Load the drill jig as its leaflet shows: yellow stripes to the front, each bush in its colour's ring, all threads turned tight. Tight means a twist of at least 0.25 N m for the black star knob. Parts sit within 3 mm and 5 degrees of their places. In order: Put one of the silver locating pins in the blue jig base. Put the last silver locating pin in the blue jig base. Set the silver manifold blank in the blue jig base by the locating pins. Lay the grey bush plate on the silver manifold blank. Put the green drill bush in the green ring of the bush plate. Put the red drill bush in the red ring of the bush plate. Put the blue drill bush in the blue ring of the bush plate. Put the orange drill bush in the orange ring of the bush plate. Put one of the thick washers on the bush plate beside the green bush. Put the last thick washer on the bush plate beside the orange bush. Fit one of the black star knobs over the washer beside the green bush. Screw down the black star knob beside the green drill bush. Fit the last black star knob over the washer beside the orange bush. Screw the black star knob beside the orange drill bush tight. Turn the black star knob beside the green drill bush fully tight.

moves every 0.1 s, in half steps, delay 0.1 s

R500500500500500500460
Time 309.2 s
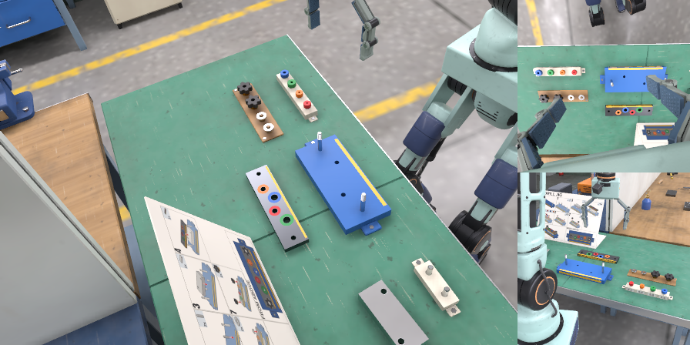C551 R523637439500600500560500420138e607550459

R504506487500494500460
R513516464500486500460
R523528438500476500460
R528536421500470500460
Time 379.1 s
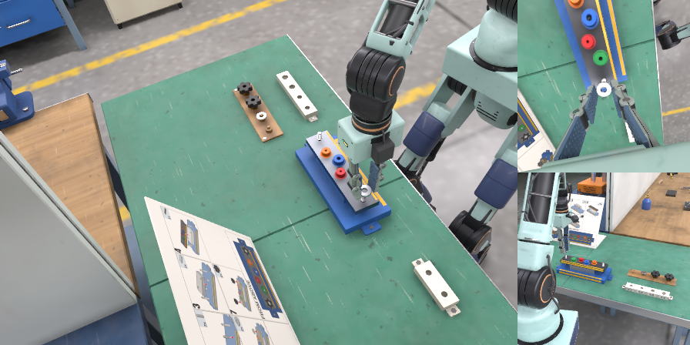C551 R529680380500600500592500539027e577564437

R500522500
R500522500
R500522500
R499522502
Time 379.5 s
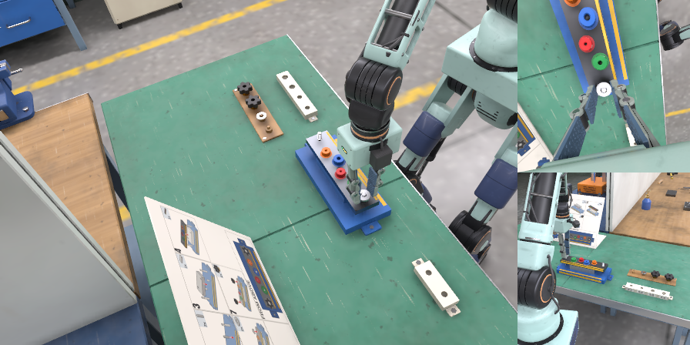C551 R529685380500600500592500539027e575566436

R499516502
hold
R500502500
hold
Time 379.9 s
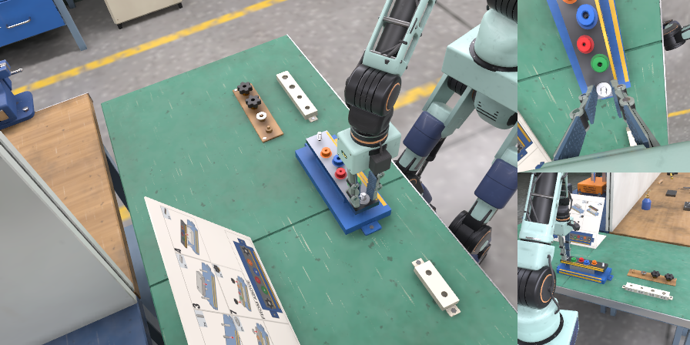C551 R529688380500600500592500539027e574567435

R500502500500500500519
hold
hold
hold
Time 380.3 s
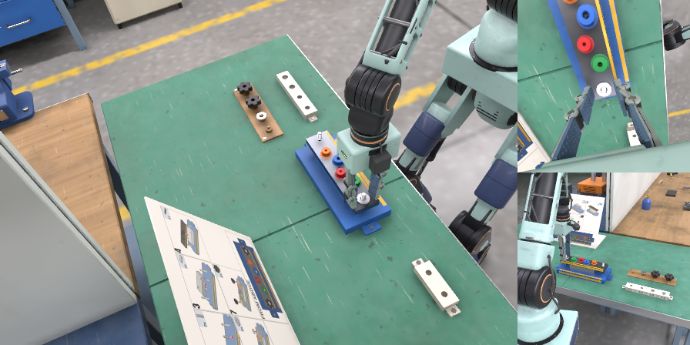C551 R529688380500600500592500539045e574567435

hold
hold
R500496500
R499472502
R494446506
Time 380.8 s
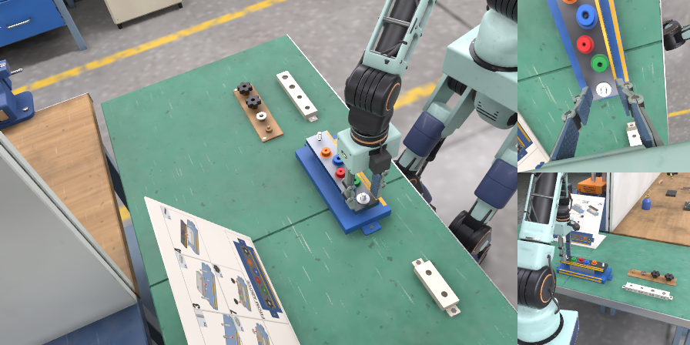C551 R529688381500600500592500539046e574567436

R477438533
R457446560
R444470579
R440494586
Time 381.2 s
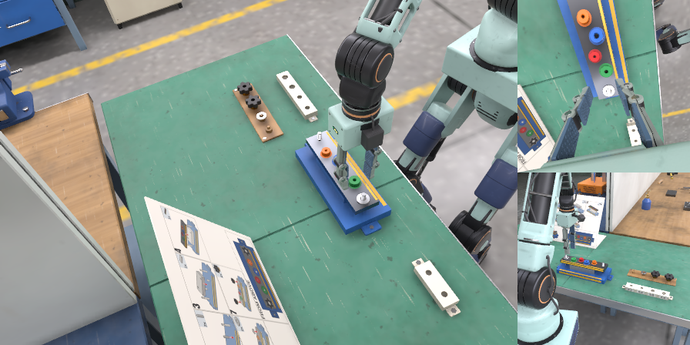C551 R526677385500600500592500539046e578562442

R438508588
R437512590
R439512590
R439512590
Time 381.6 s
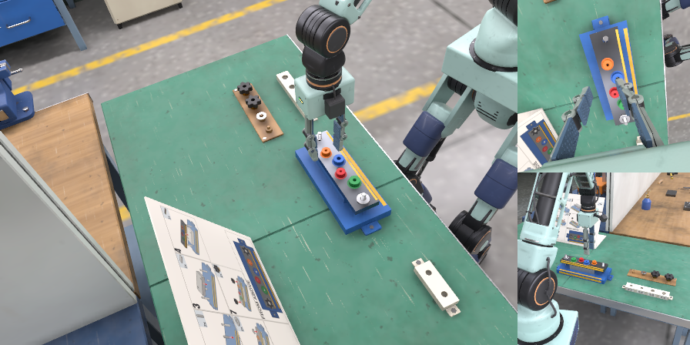C551 R511676407500600500592500539046e574563450

R437512590
R437512590
R437514590
R439514590
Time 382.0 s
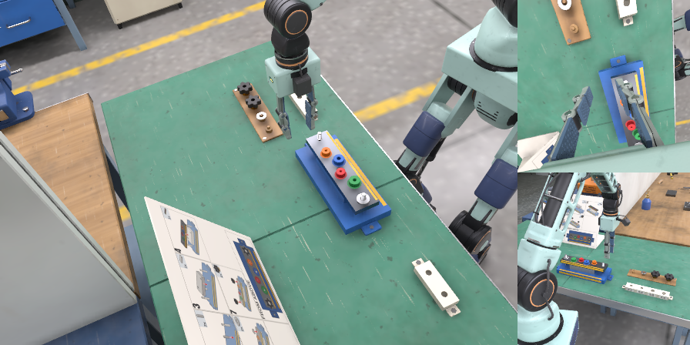C551 R497679427500600500592500539046e567566457

R439514590
R439518590
R441528584
R447538578
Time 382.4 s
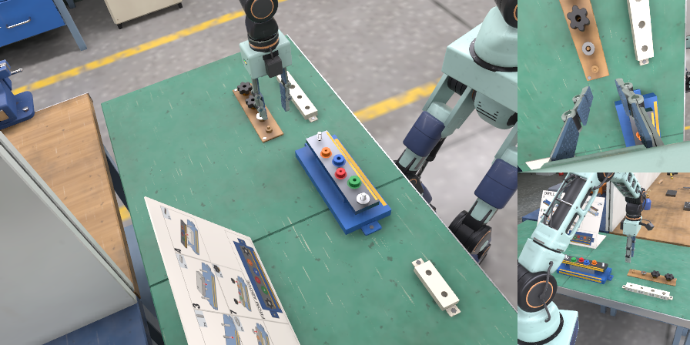C551 R484682447501600500592500539046e559573465

R462546555
R478544531
R491528510
hold
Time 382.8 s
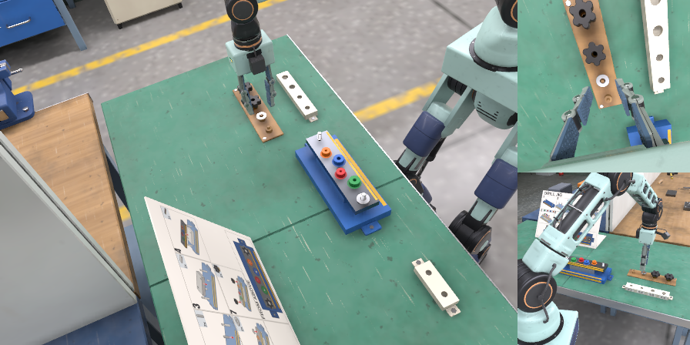C551 R475692459501600500592499539046e552581470

hold
R500500500
R500502500
R500514500
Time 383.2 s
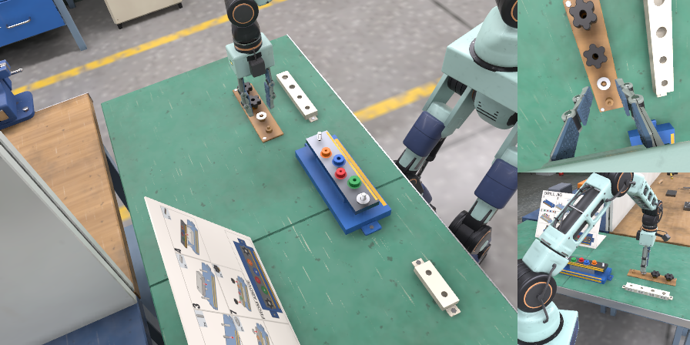C551 R475693460500600500592500539046e552581470

R500526500
R502532501
R502528501
R500514500
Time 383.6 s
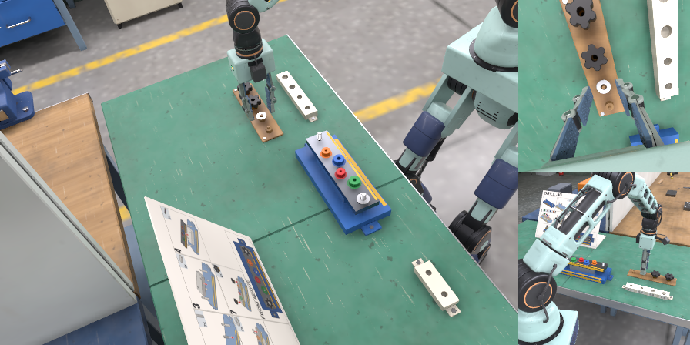C551 R475698460500600500592500539046e550583470

hold
hold
R500500500500500500460
R500500500500500500460
R500500500500500500460
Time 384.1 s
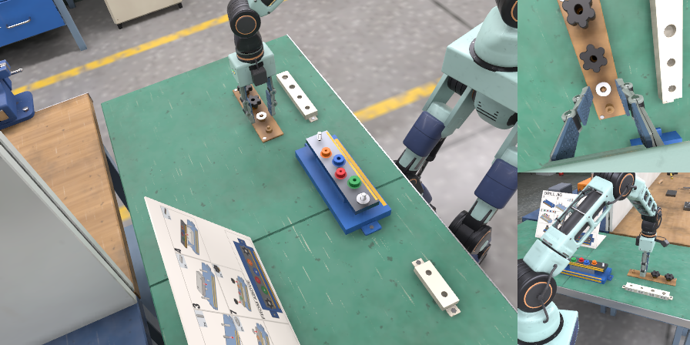C551 R475699460500600500592500539046e549584470

R500500500500500500461
hold
hold
R500496500
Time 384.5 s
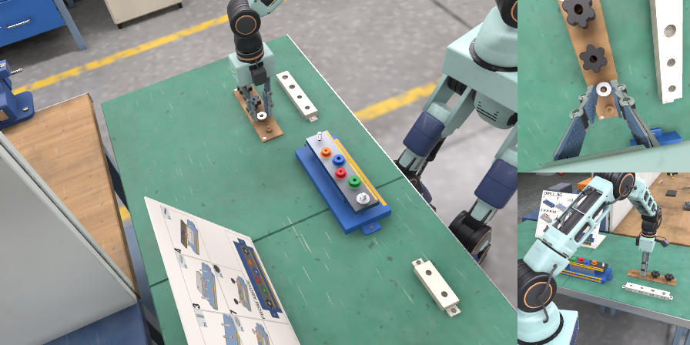C551 R475699460500600500592500539027e549584470

R504476495
R513454485
R536446463
R557450442
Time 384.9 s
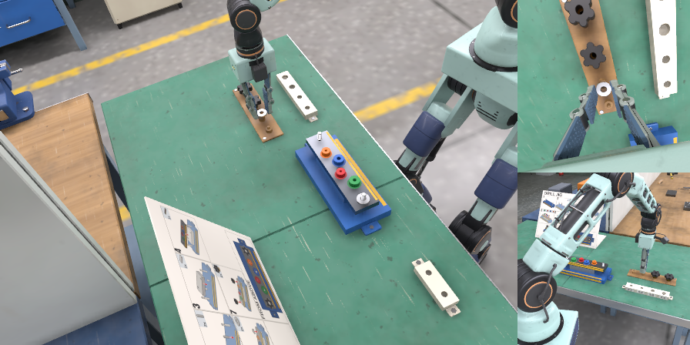C551 R476694459500600500592500539027e552581469

R567454431
R570460427
R570464427
R573462426
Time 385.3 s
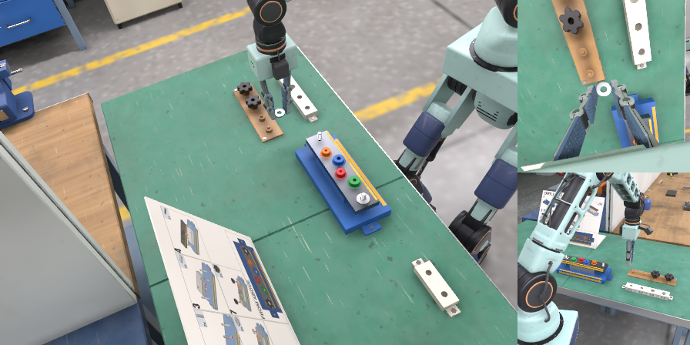C551 R490684444499600501592501539027e563569463

R573462426
R570466429
R553484443
R537502461
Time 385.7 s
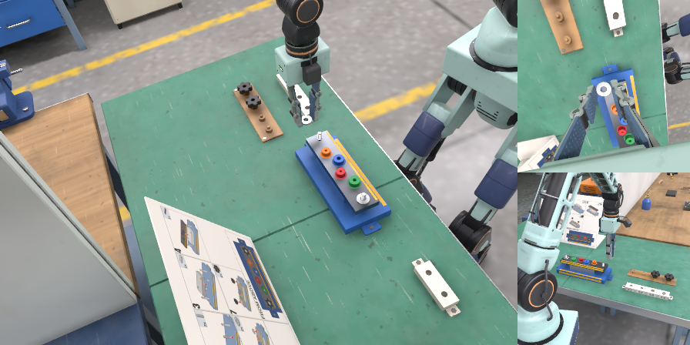C551 R506676428499600501592501539027e575561458

R518506482
R506502494
hold
hold
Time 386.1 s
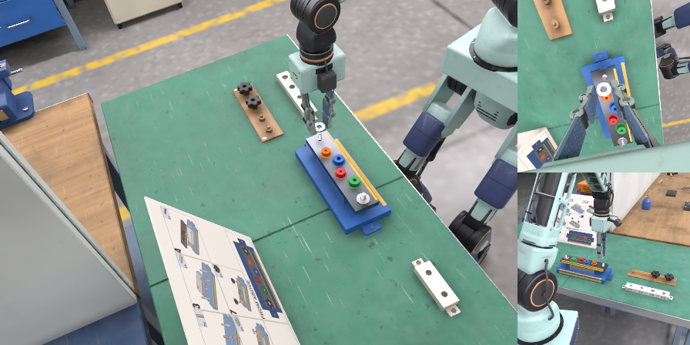C551 R511676423500600500592500539027e577560456

R501516511
R500532519
R500532515
R498522506
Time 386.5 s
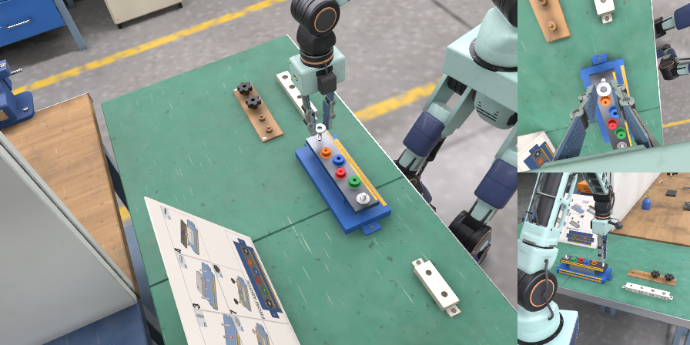C551 R511680425500600500592500539027e576561456

R500520500
R500522500
R502526501
R500524500
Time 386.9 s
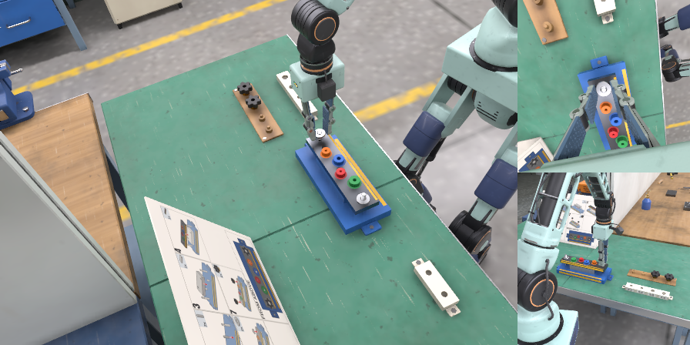C551 R511685426500600500592500539027e573562456

R500514500
hold
hold
R500502500500500500531
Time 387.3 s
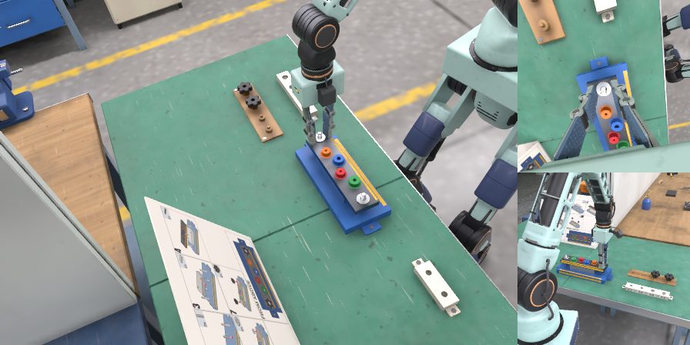C551 R511688426500600500592500539027e572563456

hold
hold
hold
hold
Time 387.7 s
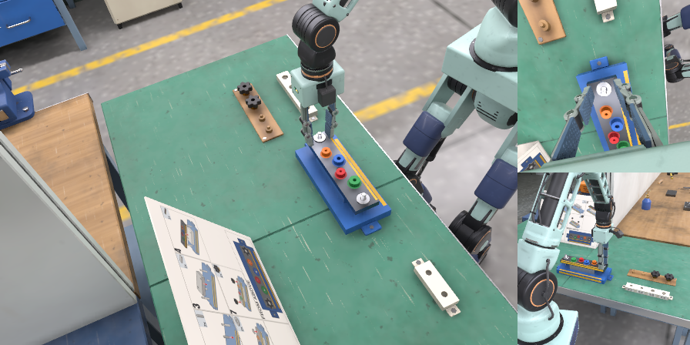C551 R511688426500600500592500539041e572563456

hold
R500498500
hold
R500484500
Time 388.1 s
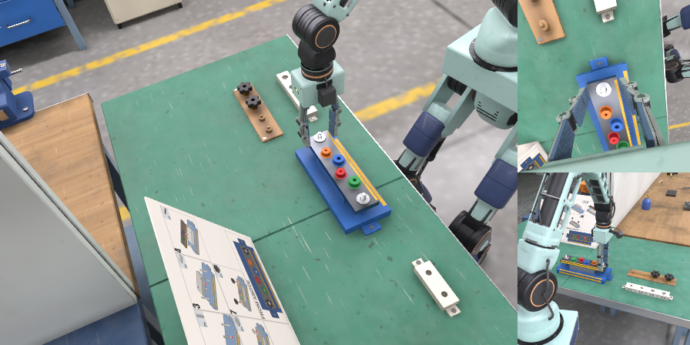C551 R511688426500600500592500539058e572563456

R500456500
R485444516
R461456545
R442480568
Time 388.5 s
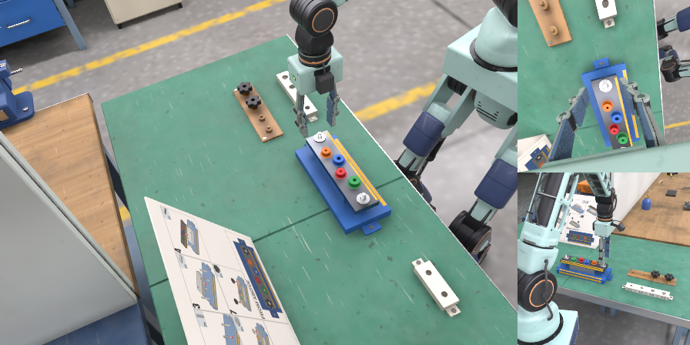C551 R509680428499600500592500539058e575561457

R432502578
R429516581
R426522584
R426522584
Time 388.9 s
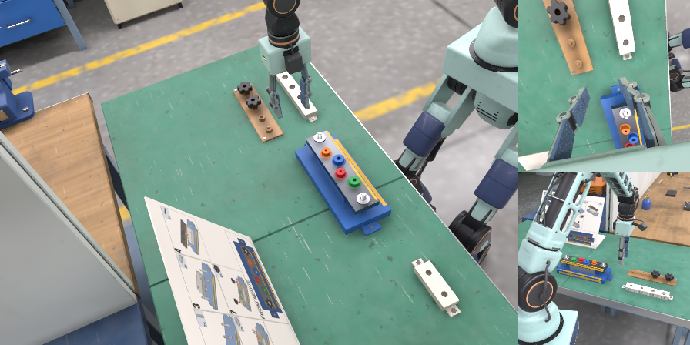C551 R494680445501600500592500539058e568565463

R429520581
R429518581
R429520583
R439524571
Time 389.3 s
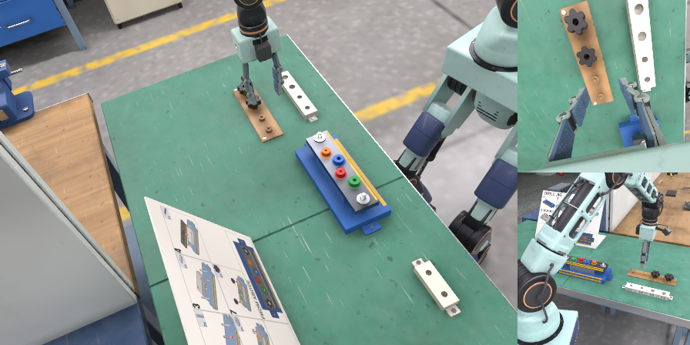C551 R478684464501600500592499539058e557575470

R458530548
R477524527
R491510510
hold
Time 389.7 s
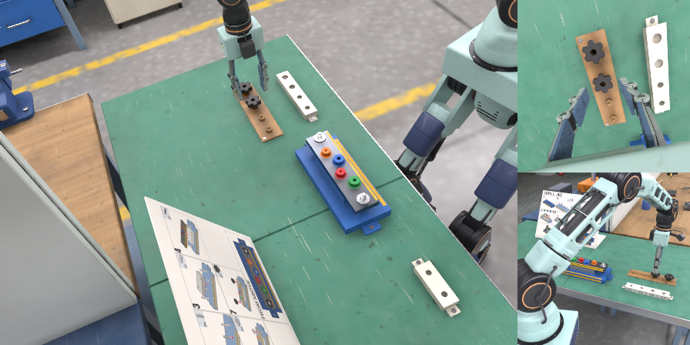C551 R470690473501600500592499539058e550584475

R501500498
hold
hold
R501518498
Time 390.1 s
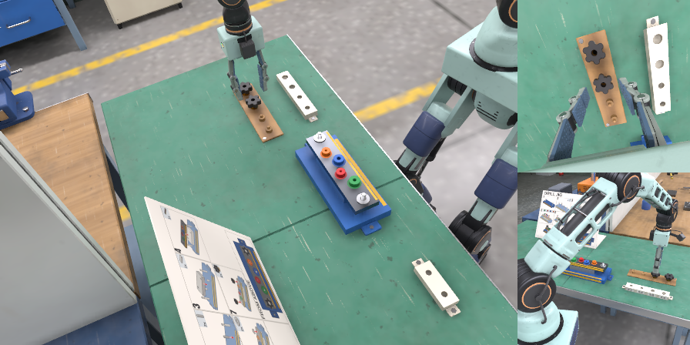C551 R470690473500600500592500539058e550584475

R499538498
R499544498
R500534500
R500520500
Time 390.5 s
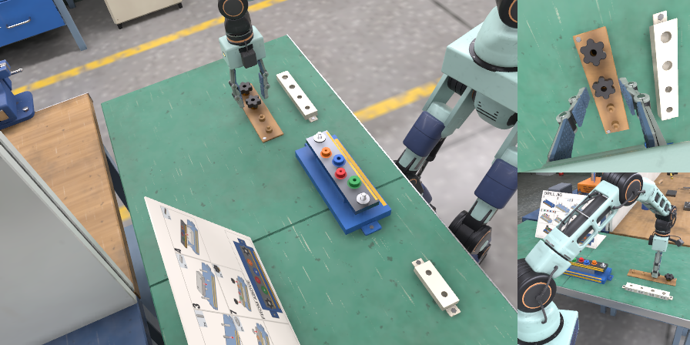C551 R470697473500600500592500539058e548587475

hold
R500500500
hold
R500500500500500500460
R500500500500500500460
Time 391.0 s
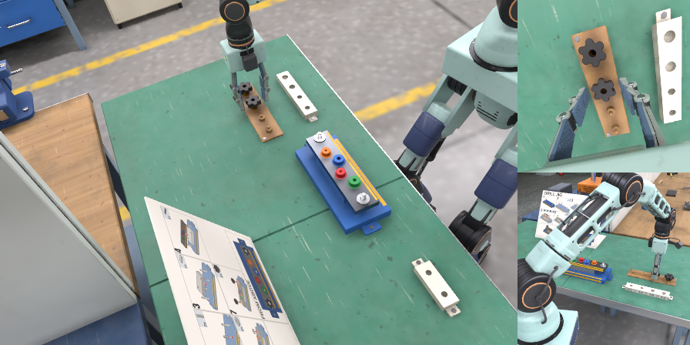C551 R470699473500600500592500539058e547588475

R500500500500500500460
R500500500500500500460
R500500500500500500490
R500500500500500500490
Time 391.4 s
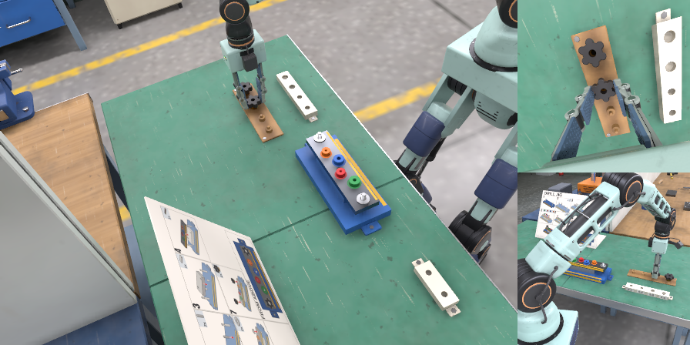C551 R470699473500600500592500539038e547588475

R500496500500500500490
R501476498
R504452493
R520440468
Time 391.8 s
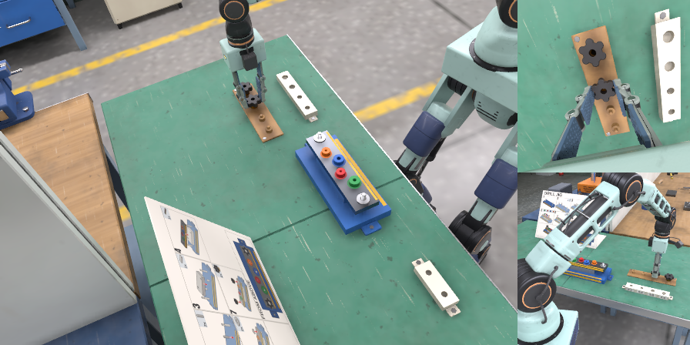C551 R470697473500600500592500539037e548587475

R538444438
R550458417
R557472409
R556482406
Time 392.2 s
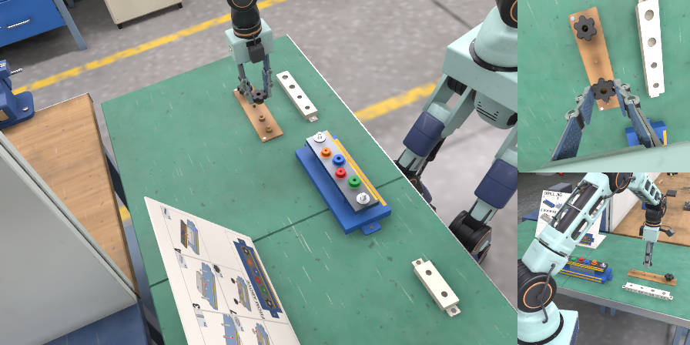C551 R477685461499600500592501539037e556577470

R556484406
R558484405
R560484405
R558484407
